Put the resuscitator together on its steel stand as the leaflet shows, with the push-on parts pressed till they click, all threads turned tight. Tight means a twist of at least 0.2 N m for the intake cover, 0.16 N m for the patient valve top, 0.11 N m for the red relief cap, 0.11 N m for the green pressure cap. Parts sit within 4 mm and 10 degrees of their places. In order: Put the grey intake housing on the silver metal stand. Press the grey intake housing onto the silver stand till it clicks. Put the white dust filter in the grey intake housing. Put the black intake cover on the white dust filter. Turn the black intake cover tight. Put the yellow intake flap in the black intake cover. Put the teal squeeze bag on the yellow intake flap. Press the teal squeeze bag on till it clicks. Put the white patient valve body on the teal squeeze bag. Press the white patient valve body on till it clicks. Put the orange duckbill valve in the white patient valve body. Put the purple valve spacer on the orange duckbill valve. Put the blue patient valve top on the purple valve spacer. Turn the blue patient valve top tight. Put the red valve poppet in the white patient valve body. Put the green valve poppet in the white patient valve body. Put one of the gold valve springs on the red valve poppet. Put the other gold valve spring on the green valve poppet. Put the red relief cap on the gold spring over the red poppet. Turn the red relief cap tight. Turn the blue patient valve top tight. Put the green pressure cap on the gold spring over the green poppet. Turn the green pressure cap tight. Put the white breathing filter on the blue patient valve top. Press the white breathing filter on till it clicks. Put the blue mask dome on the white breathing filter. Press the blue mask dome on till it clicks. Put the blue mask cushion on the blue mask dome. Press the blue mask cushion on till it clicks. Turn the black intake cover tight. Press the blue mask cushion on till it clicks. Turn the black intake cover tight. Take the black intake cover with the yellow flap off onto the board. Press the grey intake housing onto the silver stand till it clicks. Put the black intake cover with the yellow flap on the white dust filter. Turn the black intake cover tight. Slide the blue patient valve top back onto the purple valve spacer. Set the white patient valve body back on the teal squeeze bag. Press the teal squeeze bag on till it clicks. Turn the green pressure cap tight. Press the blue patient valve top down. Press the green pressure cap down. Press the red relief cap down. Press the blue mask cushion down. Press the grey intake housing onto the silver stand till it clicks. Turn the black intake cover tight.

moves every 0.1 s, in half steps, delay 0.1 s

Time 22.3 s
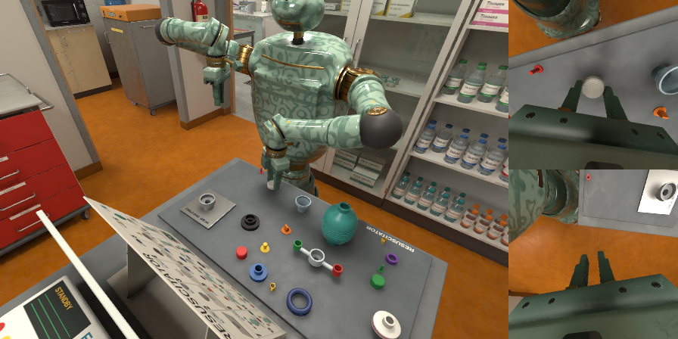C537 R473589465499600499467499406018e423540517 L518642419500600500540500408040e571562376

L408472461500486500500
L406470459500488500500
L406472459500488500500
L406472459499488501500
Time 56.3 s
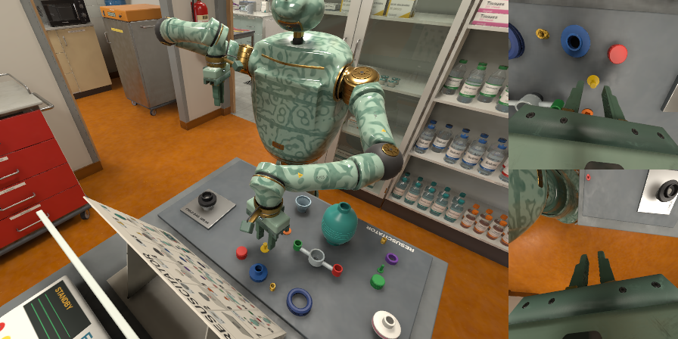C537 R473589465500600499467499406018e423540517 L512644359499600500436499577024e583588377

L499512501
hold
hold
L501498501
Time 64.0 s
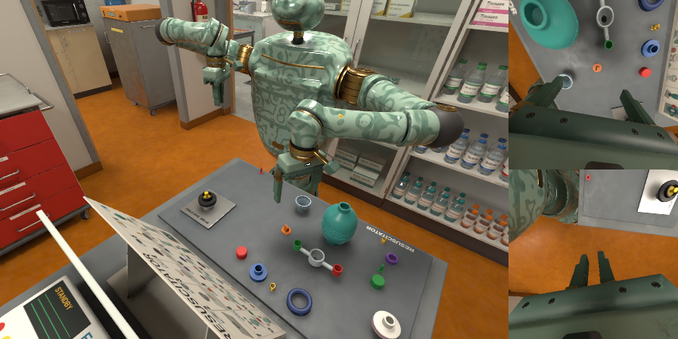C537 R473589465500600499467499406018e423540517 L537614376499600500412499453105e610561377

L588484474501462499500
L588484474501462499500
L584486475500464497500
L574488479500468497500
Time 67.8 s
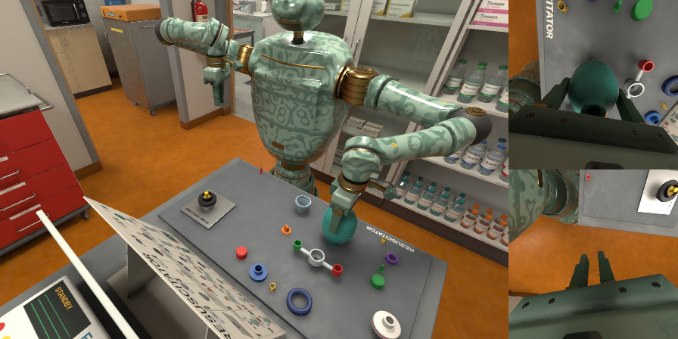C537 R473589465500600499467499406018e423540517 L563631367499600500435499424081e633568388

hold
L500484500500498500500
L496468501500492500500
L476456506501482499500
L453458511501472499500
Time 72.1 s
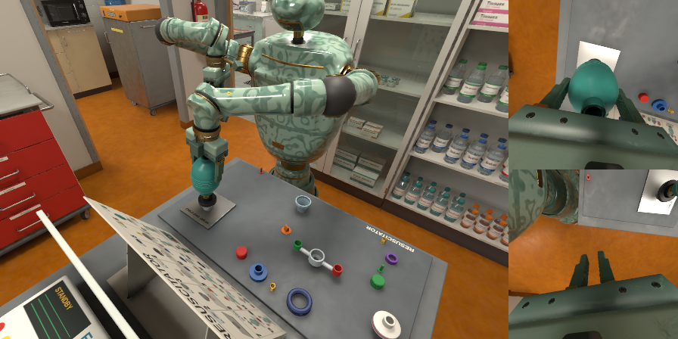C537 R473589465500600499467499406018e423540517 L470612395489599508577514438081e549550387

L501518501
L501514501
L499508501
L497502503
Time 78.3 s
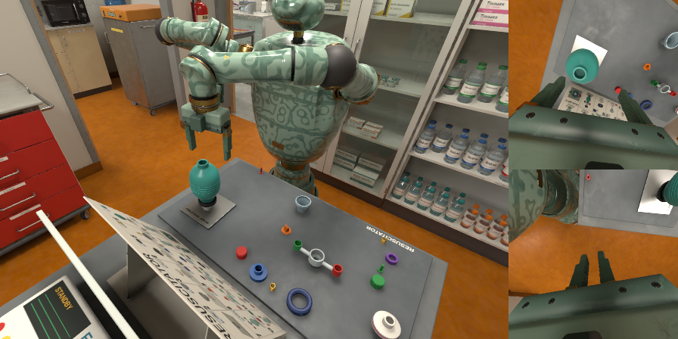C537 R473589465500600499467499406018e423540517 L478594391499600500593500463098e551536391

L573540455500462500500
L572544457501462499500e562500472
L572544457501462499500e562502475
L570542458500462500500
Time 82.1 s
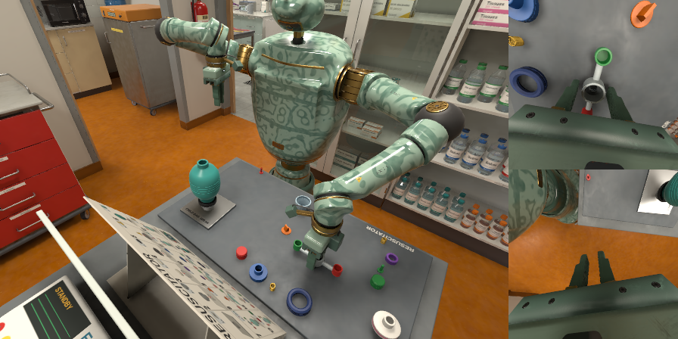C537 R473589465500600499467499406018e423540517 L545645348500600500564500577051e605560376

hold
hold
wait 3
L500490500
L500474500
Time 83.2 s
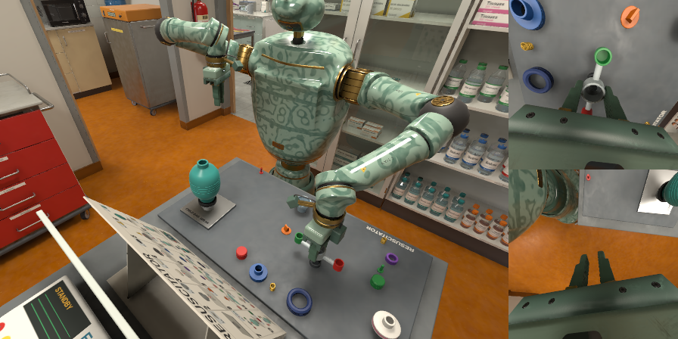C537 R473589465500600499467499406018e423540517 L545636348499600500573500568039e607556377

L480458514501538501500
L474462516501538501500
L470466520503538500500
L467470523503538500500
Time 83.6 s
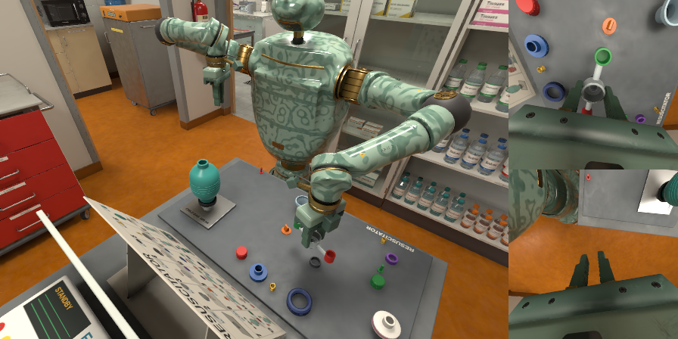C537 R473589465499600499467499406018e423540517 L539628352499600502589500546039e605554377

L464476523501538501500
L463478524501538501500
L463480524503536500500
L463478524503536500500
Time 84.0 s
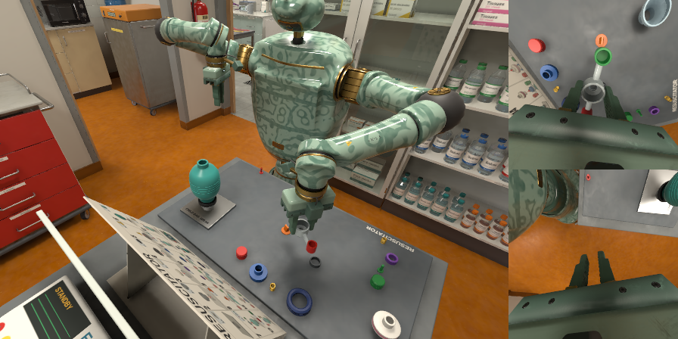C537 R473589465499600499467499406018e423540517 L532623357499600503598500520039e600552376

L463480524503536500500
L463480524501538501500
L463480524501538501500
L463478524501538501500
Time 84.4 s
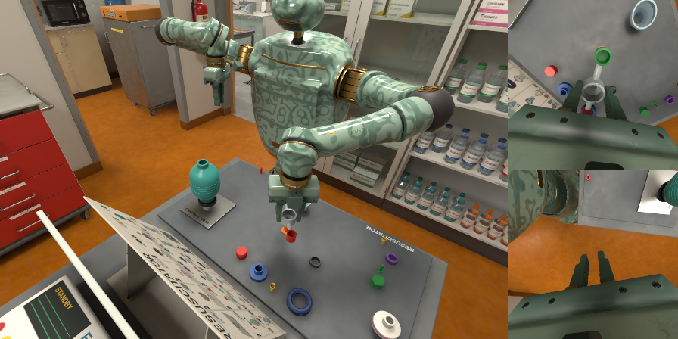C537 R473589465499600499467499406018e423540517 L524619362500600505600501492039e594551376

L465478525501536499500
L464478526501538499500
L463480524501538499500
L463480524503538500500
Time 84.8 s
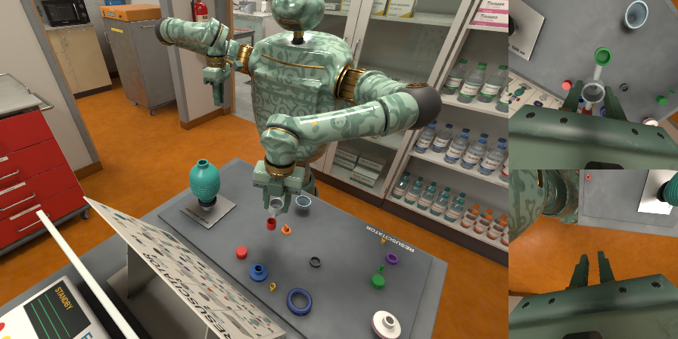C537 R473589465499600499467499406018e423540517 L516615367502600505594500466039e586550376

L464480523503536500500
L464478526501536499500
L464478523500538500500
L463478524500538500500
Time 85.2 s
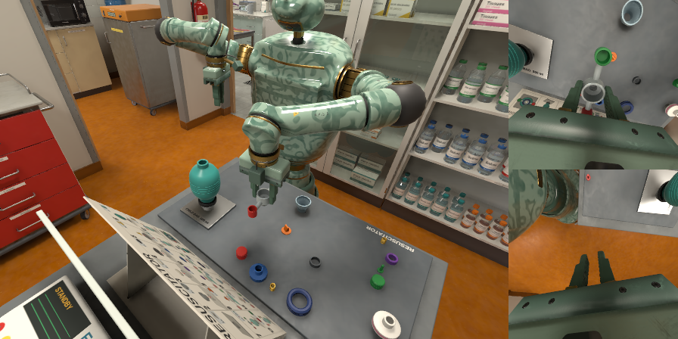C537 R473589465499600499467499406018e423540517 L509611372504600506581500441039e578549377

L464480523501538499500
L464480523501538499500
L464480523501536499500
L464478526501536499500
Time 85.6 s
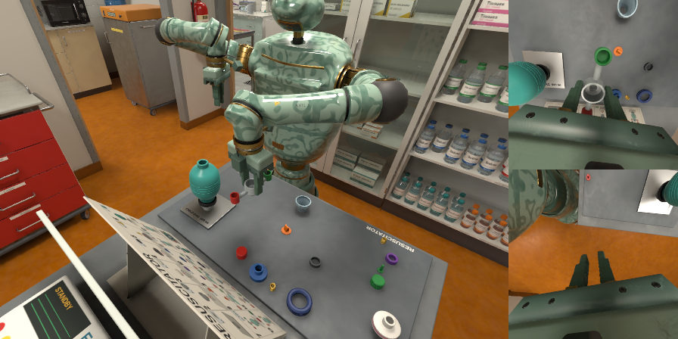C537 R473589465499600499467499406018e423540517 L501607377507600505562500422039e570548379

L465478525501536499500
L464478523500538500500
L464480523500538500500
L464480523500538497500
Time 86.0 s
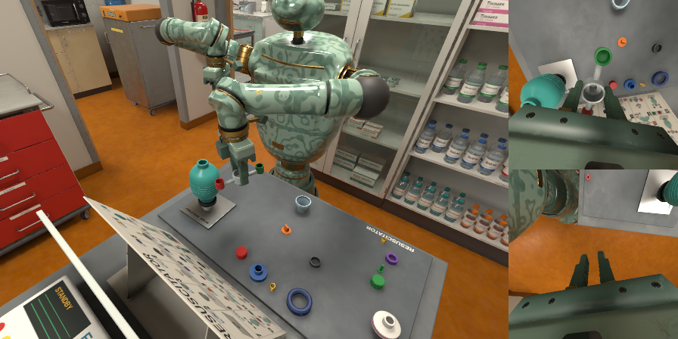C537 R473589465499600499467499406018e423540517 L493602382509600504539500408039e561547382

L464480523500538497500
L464480523501536499500
L464478523500536500500
L464478523499538499500
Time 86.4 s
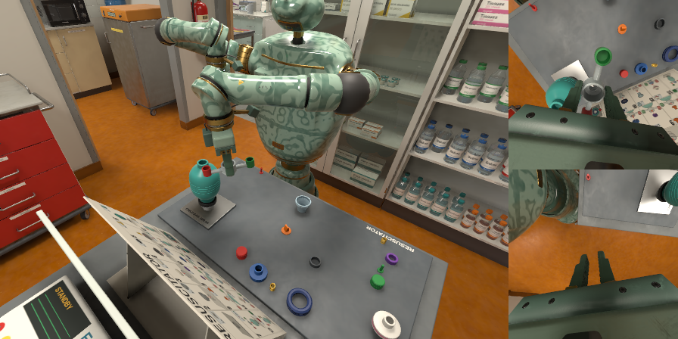C537 R473589465499600499467499406018e423540517 L486598386511599502513500401039e552547386

L463478524499538499500
L463480524500538497500
L464480523500538497500
L464480523500536500500
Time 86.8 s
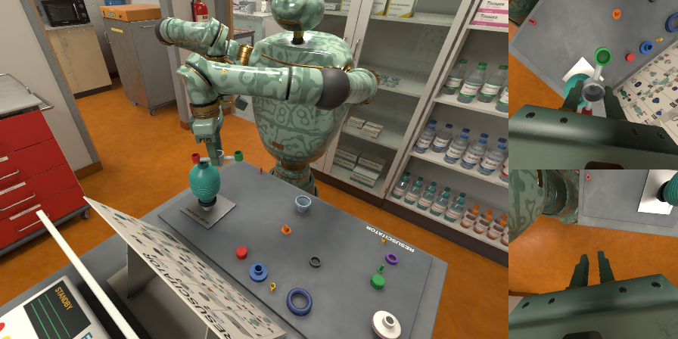C537 R473589465499600499467499406018e423540517 L478594391513599498484500401039e543546392

L464478523500536500500
L464478523499538499500
L465488522499538499500
L467504520499538499500
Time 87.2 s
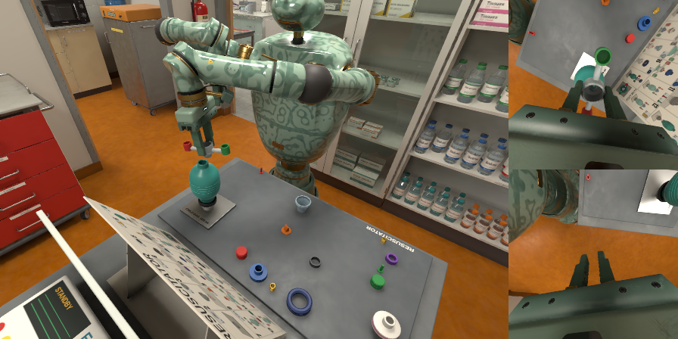C537 R473589465499600499467499406018e423540517 L470590396513599494458500409039e535547399

L476518515499530499500
L487526507497520500500
L497520500499508501500
L503510500
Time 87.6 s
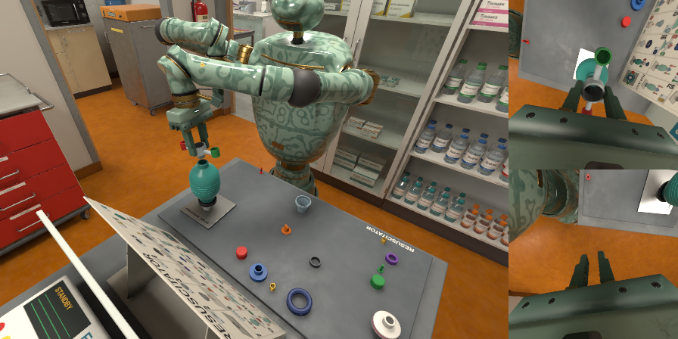C537 R473589465500600499467499406018e423540517 L467595398512599491444500417039e532551401

hold
L501498501500500500500
hold
hold
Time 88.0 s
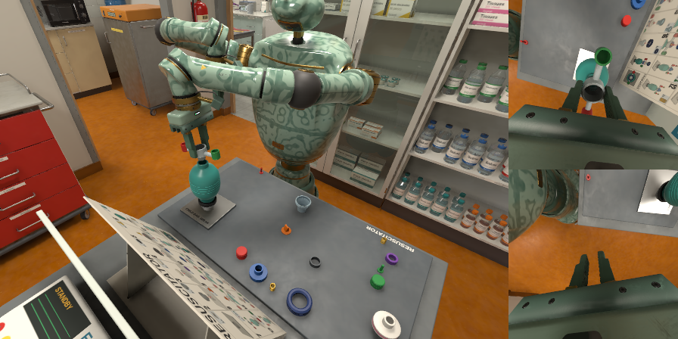C537 R473589465500600499467499406018e423540517 L467595398512599492444500417039e532551401

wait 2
L503502500
L504506499500502500500
L504508499
L503506500
L501506501
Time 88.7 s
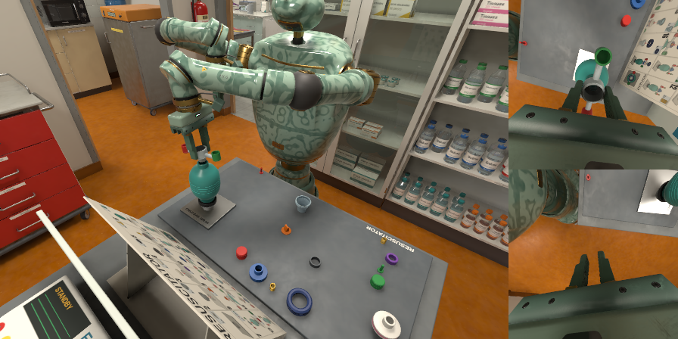C537 R473589465500600499467499406018e423540517 L467597397512599491444500417039e533552400

L500506503
hold
L497500503
L497500503503500503500
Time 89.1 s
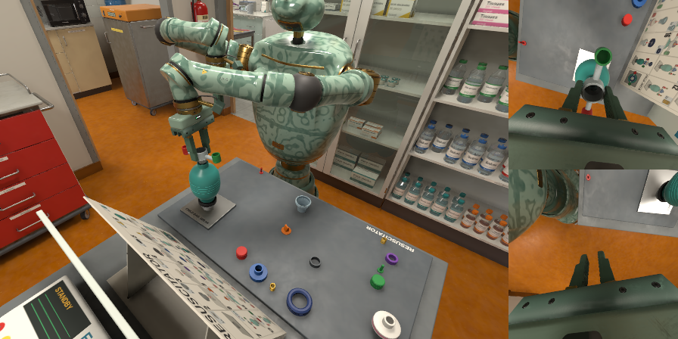C537 R473589465500600499467499406018e423540517 L467598398512599492444500417039e533552400

L500502503504500507500
L503504500507500510500
L504504499508500512500
L503504497510500513500
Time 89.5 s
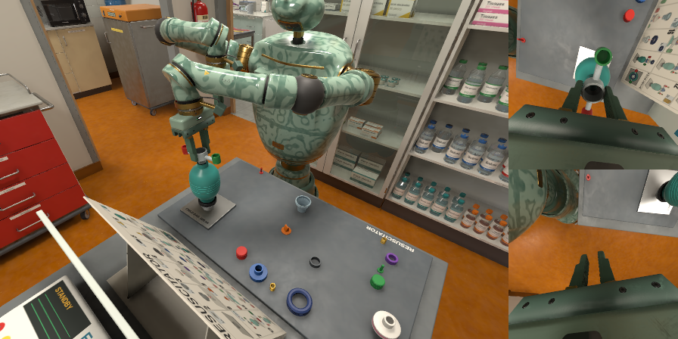C537 R473589465500600499467499406018e423540517 L467599398507600495444500417039e536554396

L504504499508500512500
L504508499504500507500
L503510500
L500508500
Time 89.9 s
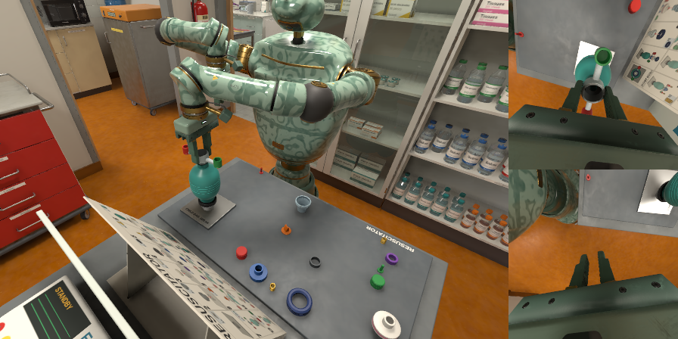C537 R473589465500600499467499406018e423540517 L468600397500600500443500418039e539557393

hold
hold
hold
L501498501500500500508
hold
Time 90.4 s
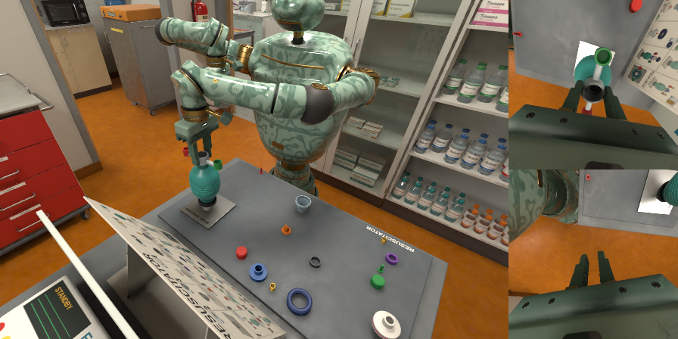C537 R473589465500600499467499406018e423540517 L468601397500600500444500417039e539557393

hold
hold
L500492500
L500482500
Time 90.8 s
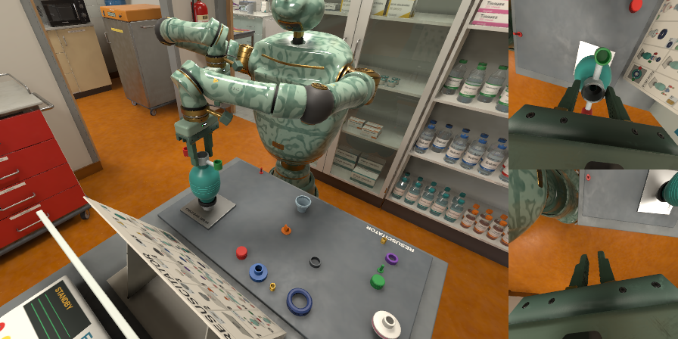C537 R473589465500600499467499406018e423540517 L468600397500600500444500417047e539557393

L501474501
L501474501500500503500
L501480501
L501490501
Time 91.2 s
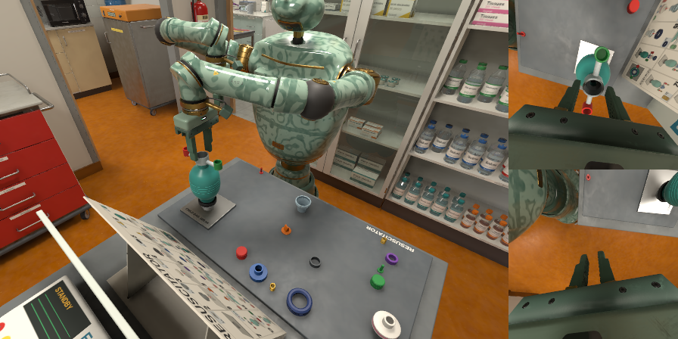C537 R473589465500600499467499406018e423540517 L468596397499600500444499417047e540554393

hold
hold
L500498500
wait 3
L501500501500500500482
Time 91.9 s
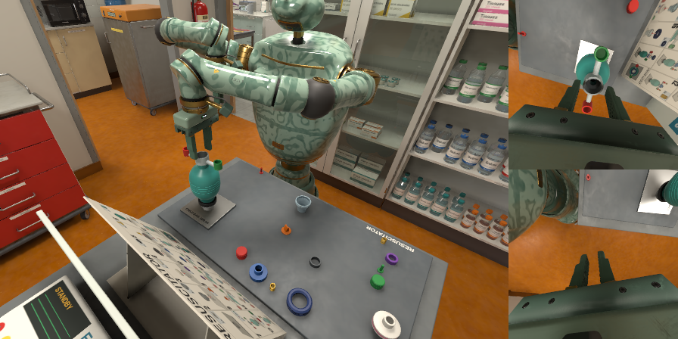C537 R473589465500600499467499406018e423540517 L468595397499600500444499417047e539554393

hold
hold
hold
L500500500
L500502500501500499500
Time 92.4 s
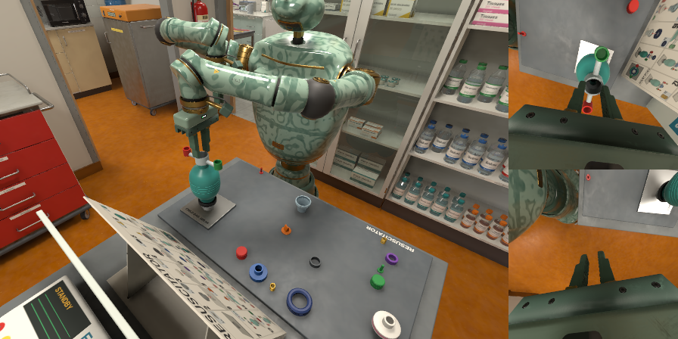C537 R473589465500600499467499406018e423540517 L468595397499600500444499417029e539554393

L500504500
L500506500
L500506500
hold
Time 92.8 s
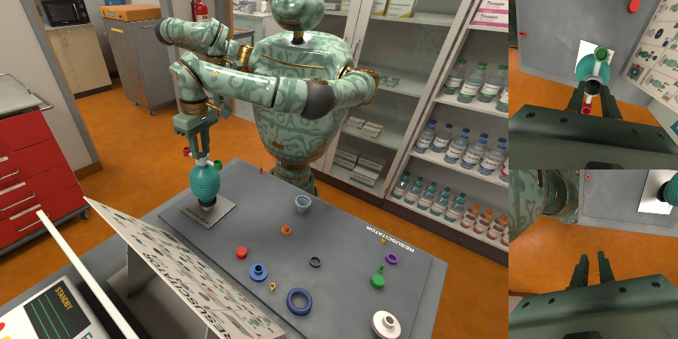C537 R473589465500600499467499406018e423540517 L467596397500600500444500417029e539554393

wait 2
L500510500
L500518500501500499500
L499524499
L499528499
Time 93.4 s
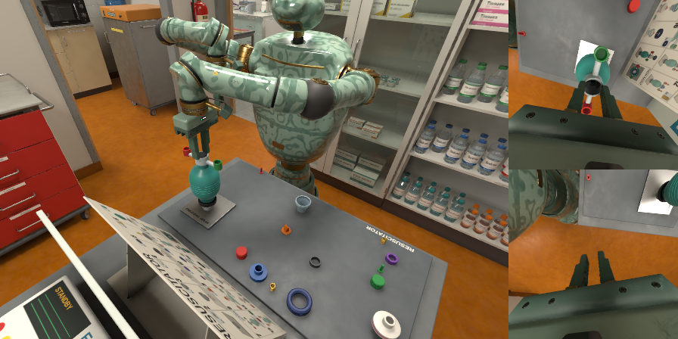C537 R473589465499600499467499406018e423540517 L467596397500600500444500417029e539555394

L499530499
hold
L500530497
L499528499
L499522499
L500516500
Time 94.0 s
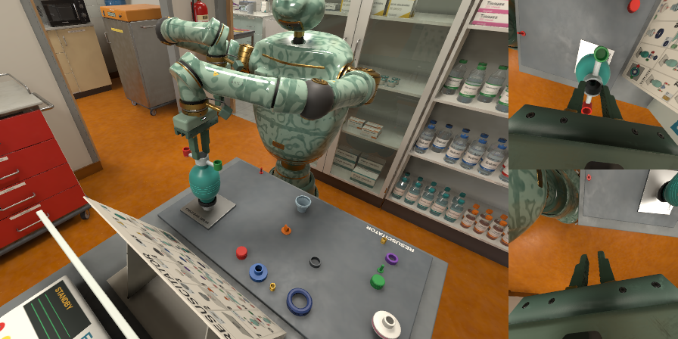C537 R473589465499600499467499406018e423540517 L467597397500600501444500417029e539555394

L500508500
L501504501500500500500
L501502501
hold
